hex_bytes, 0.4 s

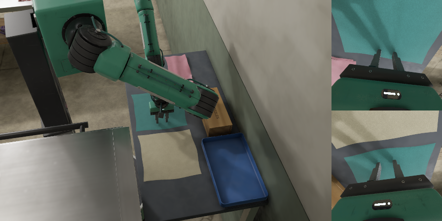R -24 1247 1031, 0 100 1, -99 0 -17, 35. L -59 1250 1218, 0 100 1, -99 0 -16, 33. Base. Camera 2126, 0 75 66, 100 0 0

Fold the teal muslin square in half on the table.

7FB802841800800800AE57FD802843800800800B21800800800
